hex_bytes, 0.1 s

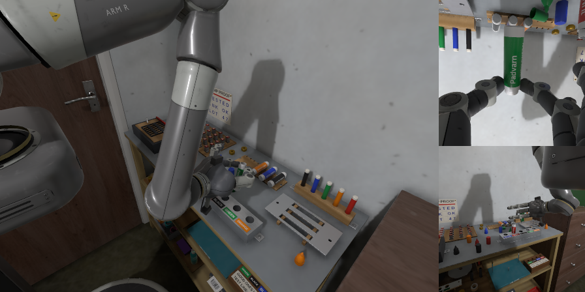R 72 416 507, 62 30 73, -76 -1 65, 18, tips 0 -22 175, 30 94 176, 0 20 178, -30 94 177. Base. Camera 584, 1 55 83, 100 -2 0

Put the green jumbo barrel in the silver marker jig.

8437BE7727E975B7F1FA2800800800800800800800800800800800800800800800
